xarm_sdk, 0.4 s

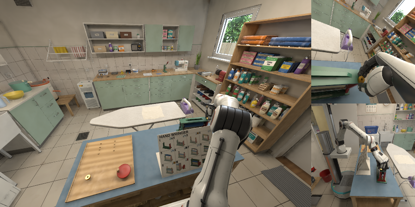R 646 -490 204, -1 0 -100, 82 -57 0, 21, tips 16 45 177, 36 85 178, 14 90 179, -14 60 88, -31 58 79. Base. Camera 30 135 816, 83 -18 -53, -21 -98 0
arm.set_servo_cartesian([646.1, -489.7, 204.1, -179.7, 0.2, 55.0])
arm.set_gripper_position(132)
arm.move_thumb(15.9, 45.0, 176.7)
arm.move_index(36.2, 84.6, 178.1)
arm.move_middle(13.6, 90.4, 178.6)
arm.move_ring(-14.0, 59.5, 88.3)
arm.move_little(-31.1, 58.2, 79.3)
base.move(0.0, 0.0, 0.0)

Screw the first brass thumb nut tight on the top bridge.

arm.set_servo_cartesian([645.8, -489.8, 203.6, -179.7, 0.2, 55.0])
arm.set_gripper_position(30)
arm.move_thumb(29.9, 54.8, 173.9)
arm.move_index(25.7, 85.1, 176.3)
arm.move_middle(5.1, 78.3, 176.6)
arm.move_ring(-14.1, 59.5, 88.6)
arm.move_little(-30.8, 58.2, 79.3)
base.move(0.1, 0.1, 0.0)
